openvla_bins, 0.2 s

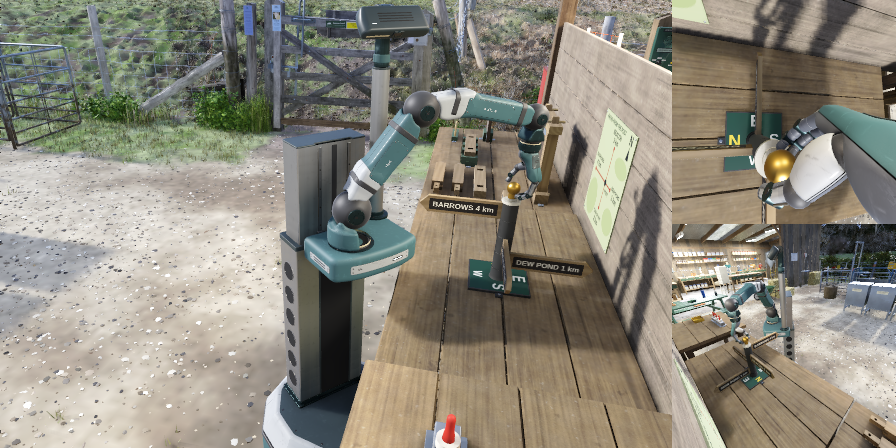R 569 -118 1581, -35 49 80, 44 84 -33, 46, tips 15 16 125, 22 77 126, 4 77 125. Base. Camera 931, 1 -90 -44

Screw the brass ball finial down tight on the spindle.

127 128 129 130 52 89 121 128 128 128 128 128 128 128 128 128 128 128 128
